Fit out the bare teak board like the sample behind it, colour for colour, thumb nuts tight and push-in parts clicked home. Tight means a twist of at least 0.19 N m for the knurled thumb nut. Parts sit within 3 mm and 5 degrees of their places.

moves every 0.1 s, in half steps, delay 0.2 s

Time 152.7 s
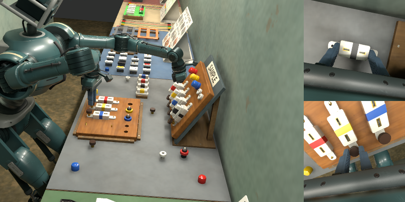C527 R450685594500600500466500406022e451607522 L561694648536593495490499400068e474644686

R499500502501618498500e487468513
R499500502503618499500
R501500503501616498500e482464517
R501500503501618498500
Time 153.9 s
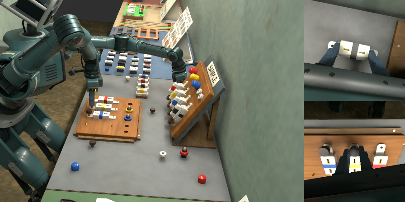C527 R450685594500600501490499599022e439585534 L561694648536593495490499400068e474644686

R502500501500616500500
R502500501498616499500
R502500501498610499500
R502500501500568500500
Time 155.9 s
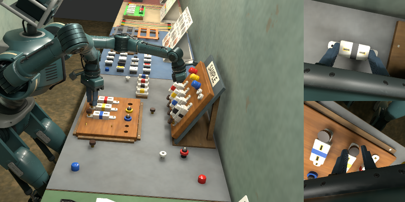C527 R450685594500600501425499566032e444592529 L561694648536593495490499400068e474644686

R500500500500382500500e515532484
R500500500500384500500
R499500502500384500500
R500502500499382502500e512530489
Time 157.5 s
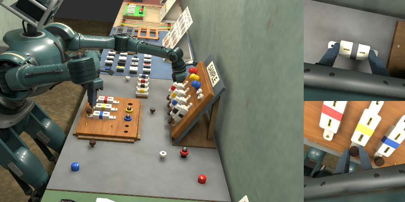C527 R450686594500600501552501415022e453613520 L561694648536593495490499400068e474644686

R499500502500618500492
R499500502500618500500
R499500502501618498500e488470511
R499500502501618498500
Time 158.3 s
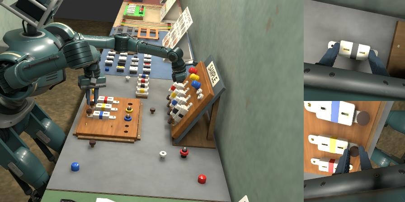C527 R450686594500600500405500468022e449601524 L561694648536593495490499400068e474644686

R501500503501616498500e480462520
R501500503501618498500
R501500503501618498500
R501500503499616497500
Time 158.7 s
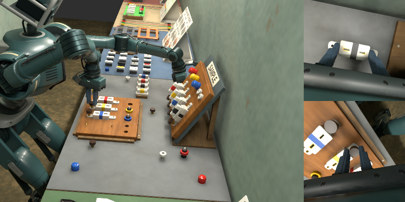C527 R450686594499600500416499554022e445594528 L561694648536593495490499400068e474644686

R501500503499616497500e471456536
R501500503501618498500
R502500501500618500500
R502500501500618500500
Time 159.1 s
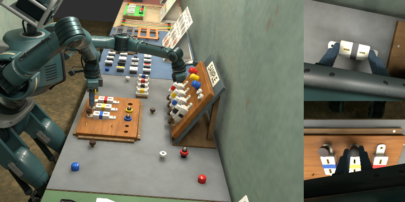C527 R450686594500600501489499599022e440586534 L561694648536593495490499400068e474644686

R502500501500618500500
R502500501500618500500
R502500501498610499500
R502500501498570499500
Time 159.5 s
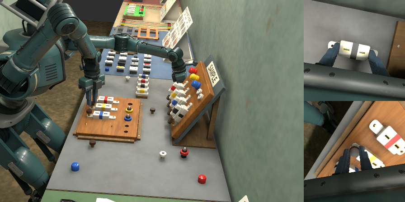C527 R450686594500600501571500570022e433578542 L561694648536593495490499400068e474644686

R500500500500526500500
hold
hold
R500500500500452500510
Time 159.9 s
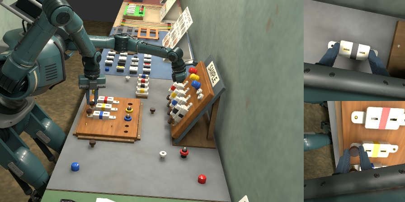C527 R450686594500600500597500526022e428574549 L561694648536593495490499400068e474644686

R500500500502402501500
R500500500502384501500
R500500500500384500500
R500500500498384499500
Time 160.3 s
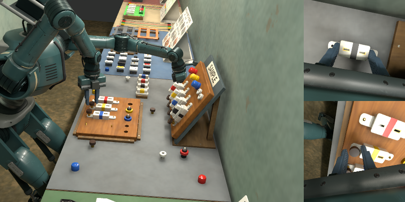C527 R450686594500600501581500558032e431577544 L561694648536593495490499400068e474644686

R500500500500384500500
R500500500500384500500e526534467
R500500500500382500500
R500500500500382500500
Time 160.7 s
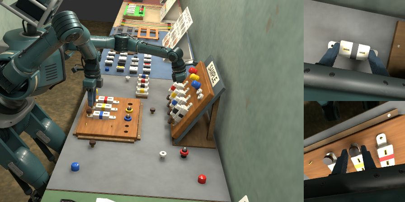C527 R450686594500600501505499600032e439585535 L561694648536593495490499400068e474644686

R501500498500400500481
R500500500500482500500
R499500502500570500500e482472520
R499500502500612500500
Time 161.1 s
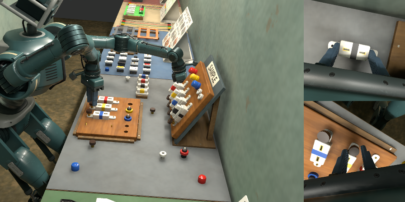C527 R450686594500600501429499570027e445593528 L561694648536593495490499400068e474644686

R499500502500620500500
R497500501500622500500
R499500502500622500500
R499500502500622500500
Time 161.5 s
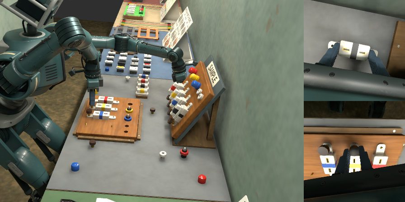C527 R450686594500600501488499599022e440586533 L561694648536593495490499400068e474644686

R499500502500620500500
R500500500500620500500
R502500501500614500500
R500500500500570500500
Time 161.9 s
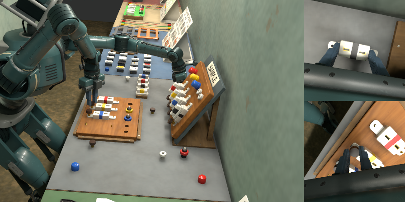C527 R450686594500600501570499571023e433578542 L561694648536593495490499400068e474644686

R500500500500526500500
R501500498500508500500
hold
R500498500500502500511
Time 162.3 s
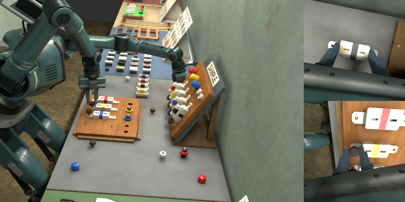C527 R450686594500600501596500526022e428574548 L561694648536593495490499400068e474644686

hold
hold
hold
hold
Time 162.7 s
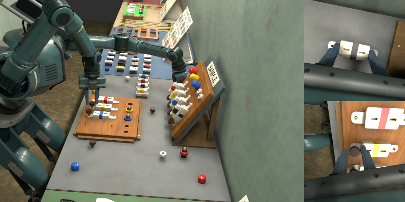C527 R450686594500600501597500525033e428574548 L561694648536593495490499400068e474644686

hold
R500484500 L500482500
R499464497498498499500 L500462500
R497444486498484499500 L497440501
R494434470500466500500 L487430501502502501500
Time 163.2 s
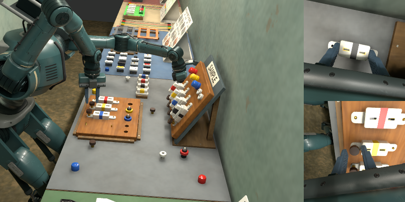C527 R450683594500600501597500525033e427574547 L561692648536593495490499400068e474644686

R489432447500440500500 L465426503502508501500
R485438425500414500500 L437432504500514500500
R483460417500402500500 L416452504499520502500
R483482412499396502500 L402474503499526502500
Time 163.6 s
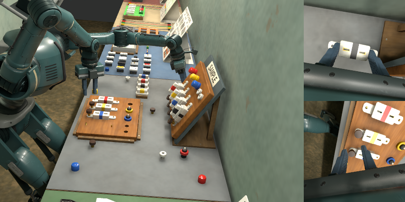C527 R449669585501600500582499557033e421571532 L555677649536593495486500401068e473638689

R483494412497394501500e477554386 L396492501500528500500e449494577
R482500411498394499500e468560395 L395500496500528500500e449494567
R482502411498394499500e461568400 L394500490499530502500e454500556
R482502411497394501500e452576406 L395502486501530503500
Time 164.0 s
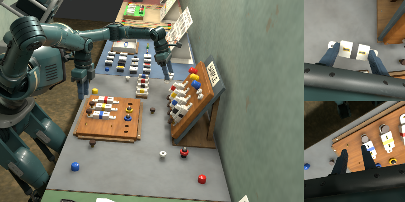C527 R445664566501600501517499598033e416581504 L534671650535593488468500405068e463637706

R482502411497394501500e444582418 L398502481499530502500
R482500411499392502500e437584428 L399502472499530502500
R482500411499392502500e432586439 L400502466499530502500
R482502411497394501500e432586451 L403502458501530503500
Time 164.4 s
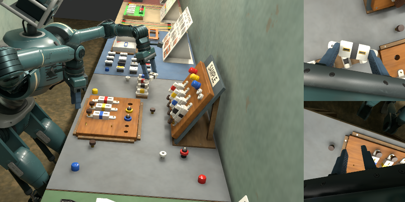C527 R442664546501600501441500581033e405598482 L511671646532593480448500415068e453637716

R483502412497396501500e432584462 L408500451501530503500
R484502415497398501500 L415500444500528500500
R484504415497398501500 L420502436500528500500
R484508415499400502500 L426500430499528502500
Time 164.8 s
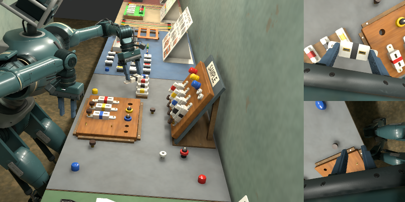C527 R438664527501600501401501514033e390617471 L491671637526593474430500428068e450637719

R484518422499408502500 L434500423499530502500
R486526434497422501500 L440500417499530502500
R492524454497448501500 L447498410499528502500e560490427
R497516479500474500500 L453498407498528499500e557486420
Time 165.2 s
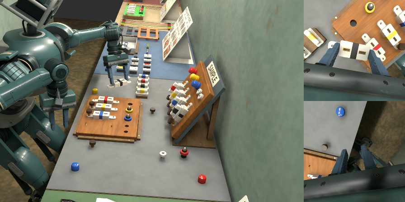C527 R434667509500600501416501445033e377635468 L475671621520593469416500446068e457637712

R500510493 L462500405498530499500
L468500403500530500500
L475498400499530502500
L481500399497528501500
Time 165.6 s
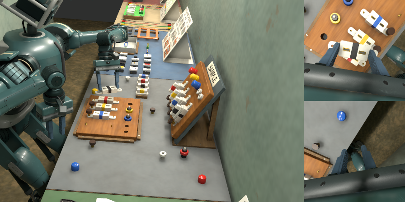C527 R434670504501600500428501431033e372641469 L465671600512593465406499466068e470635694

L485502399498528499500
L489506400500528500500
L494518400500526500500e508502407
L498530405498524499500
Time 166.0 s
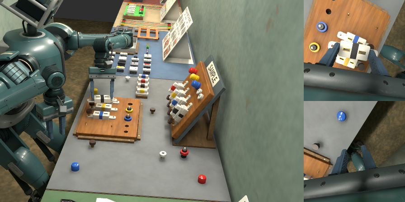C527 R434670504500600500428500431033e372641469 L461671577504593463401499487068e478635672

L501538426498518499500
L501546451497510501500
L502538475
L503524492
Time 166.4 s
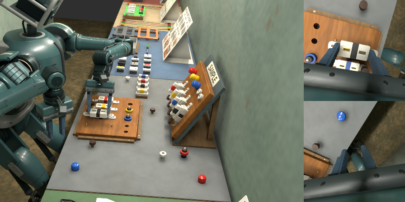C527 R434670504500600500428501431033e372641469 L460679559498593463400499503068e479637653

L502512501500500500500
hold
hold
L502502501
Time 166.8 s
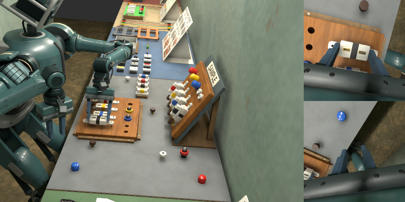C527 R434670504500600500428501431033e372641469 L460683557497593462400499504068e479641650

L503508502
L503514502
L502516501
L499516502
L499516502
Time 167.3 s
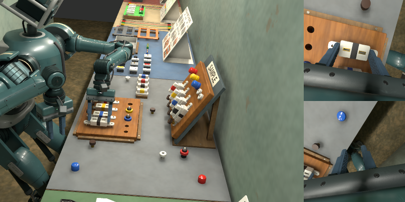C527 R434670504500600500428501431033e372641469 L461686557497592462400499504068e479642651

hold
hold
hold
L500504500500500500510
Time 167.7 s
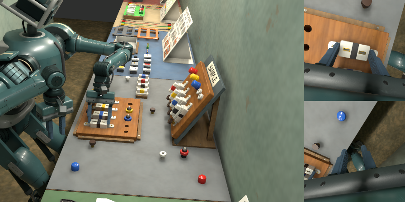C527 R434670504501600500428501431033e372641469 L461688557497592462400499504068e479644651

L500504500500500500508
hold
hold
R506500506500496500508 L500490500
R515500514500490500500 L500476500
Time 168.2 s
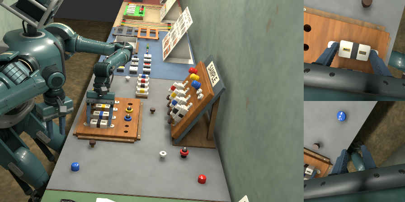C527 R434670504500600500428501431033e372641469 L461688557497592462400499504076e479644651

R531502530500482500500 L502464501501498498500
R547504548500472500500 L505452503
R559514560500466500500e574420503 L520456513502488501500
R563530565500464500500 L542476530506474502500
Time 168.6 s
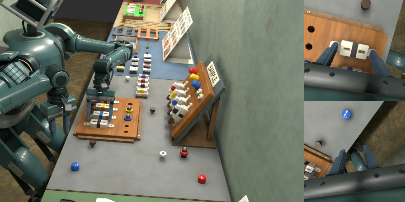C527 R437671508500600500433501426041e376636468 L461684557498593462400499503076e479641651

R564544563498464499500 L563492546511458502465
R562552562500464500500 L579500559513442502500
R552544551501468498500 L584502565516432505500e500476533
R538530537501476498500 L583500567516428508500
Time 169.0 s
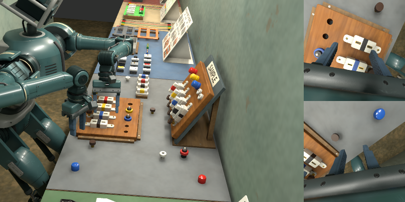C527 R450677522500600499455499411041e395620471 L469678563504594467401498484074e479636655

R520516520501486498500 L581500566515428510500
R509508508 L581500566514426512500
L580504564513426513500
R500500500 L578508563510426514500
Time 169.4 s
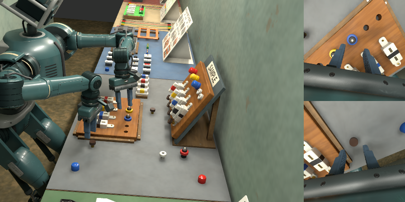C527 R459684530500600500473500404041e409616475 L488678578511598483424498436041e479633662

L576516562507432514500
L576524559506440513500
L564526549503452509500e499504509
L543520533501468506500e501500503
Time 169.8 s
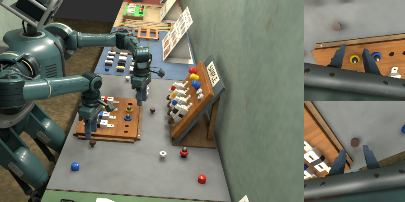C527 R459685531500600500473500404041e409616475 L506680592505600496470498405041e479633665

Re499494502 L524510518501484503500e502504504
L510504507
L502500501500500500500
hold
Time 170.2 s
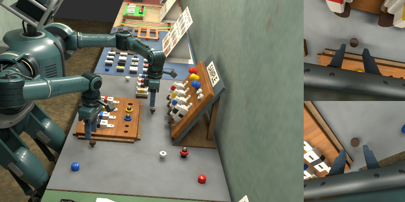C527 R459685531500600500473500404041e409616475 L516685600500600499496499400041e479635666

hold
hold
R506512494 L503524499
R511526491 L504546498
R509532494 L501542498
